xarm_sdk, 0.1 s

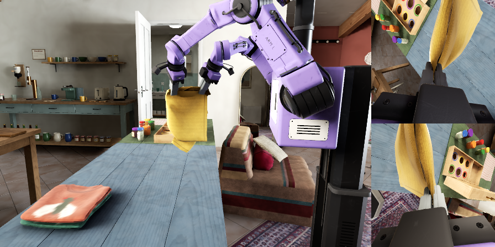R 446 -163 1136, 47 -36 -81, 51 -64 58, 7. L 554 -78 1135, 24 -53 -81, -51 64 -57, 7. Base. Camera 241 961 1197, 24 -95 -19, -97 -24 0
right.set_servo_cartesian([445.7, -163.5, 1136.0, 144.4, -6.7, 43.2])
right.set_gripper_position(67)
left.set_servo_cartesian([553.9, -78.2, 1135.1, -144.7, -6.6, -146.5])
left.set_gripper_position(62)
base.move(0.0, 0.0, 0.0)

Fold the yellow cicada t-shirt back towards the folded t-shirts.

right.set_servo_cartesian([420.6, -181.7, 1131.1, 148.2, -6.7, 33.0])
right.set_gripper_position(57)
left.set_servo_cartesian([541.9, -115.3, 1129.8, -148.4, -6.7, -155.6])
left.set_gripper_position(46)
base.move(-0.1, 0.0, 0.0)
